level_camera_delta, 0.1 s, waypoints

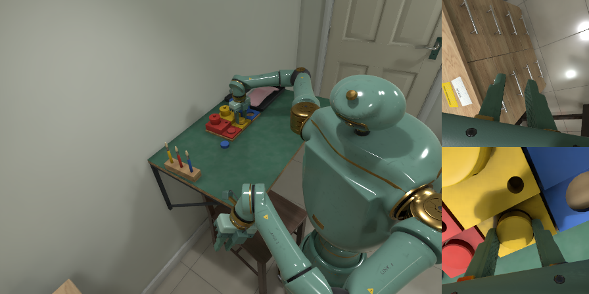R 18 789 1142, 0 100 0, 79 0 62, 41. L -77 713 383, -49 86 -13, 83 50 22, 25. Base. Camera 1782, -8 65 76, 99 12 0

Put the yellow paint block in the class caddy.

R500502500501501500490 L500500500500500501500 B500500500
